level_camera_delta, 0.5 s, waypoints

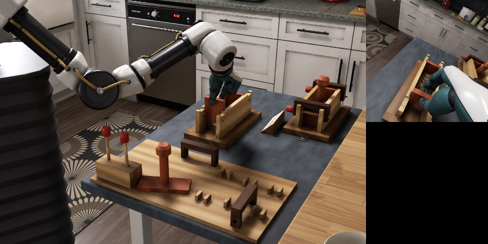R 88 515 1219, -21 97 14, 53 -1 85, 7, tips 15 35 124, 24 57 125, 6 57 125, -10 43 56, -22 42 51. Base. Camera 638, -1 43 90, 100 1 0

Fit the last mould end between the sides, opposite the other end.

R500533500500501500493t501514496i499493497m500493497r500500500l501499501 B500500500
